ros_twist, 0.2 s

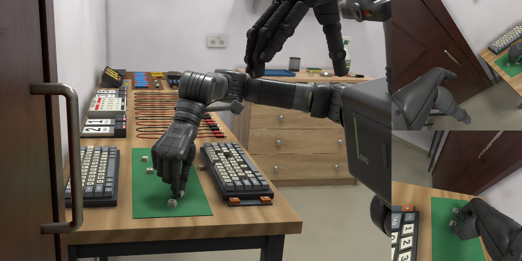R 570 7 21, 0 0 -100, 58 82 0, 2, tips 15 34 124, 16 58 126, 6 44 68, -10 40 61, -22 40 55. L 463 299 319, 0 0 -100, -100 0 0, 96, tips 15 12 123, 21 -106 124, 4 -106 125, -13 -107 122, -28 -104 102. Base. Camera 678 793 387, -17 -94 -29, -99 16 4

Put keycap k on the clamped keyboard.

right_twist: {linear: {x: -0.048, y: -0.048, z: 0.028}, angular: {x: 0.00, y: 0.01, z: -0.26}}
right_gripper: {position: 0.000}
right_thumb: {thumb_x: 0.000, thumb_y: 0.000, thumb_z: 0.000}
right_index: {index_x: 0.000, index_y: 0.000, index_z: 0.000}
right_middle: {middle_x: 0.000, middle_y: 0.000, middle_z: 0.000}
right_ring: {ring_x: 0.000, ring_y: 0.000, ring_z: 0.000}
right_little: {little_x: 0.000, little_y: 0.000, little_z: 0.000}
left_twist: {linear: {x: 0.002, y: 0.000, z: -0.001}, angular: {x: 0.00, y: 0.00, z: 0.00}}
left_gripper: {position: 0.096}
left_thumb: {thumb_x: 0.000, thumb_y: 0.000, thumb_z: 0.000}
left_index: {index_x: 0.000, index_y: 0.000, index_z: 0.000}
left_middle: {middle_x: 0.000, middle_y: 0.000, middle_z: 0.000}
left_ring: {ring_x: 0.000, ring_y: 0.000, ring_z: 0.000}
left_little: {little_x: 0.000, little_y: 0.000, little_z: 0.000}
cmd_vel: {linear: {x: 0.000, y: 0.000}, angular: {z: 0.00}}
